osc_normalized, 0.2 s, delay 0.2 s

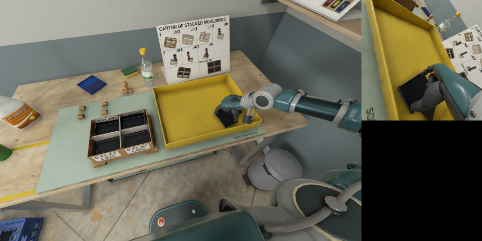R 450 -335 38, 7 -11 -99, 77 64 -2, 55, tips 14 -2 125, 19 93 126, 6 43 75, -10 40 66, -21 39 60. Base. Camera 121 -24 578, 55 -14 -82, -26 -97 0

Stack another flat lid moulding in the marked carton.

[-0.003, -0.002, 0.021, 0.000, 0.000, 0.000, -0.44, -0.002, -0.023, -0.002, 0.000, 0.021, -0.001, 0.000, 0.000, 0.000, 0.000, 0.000, 0.000, 0.000, 0.000, 0.000, 0.000, 0.000, 0.000]
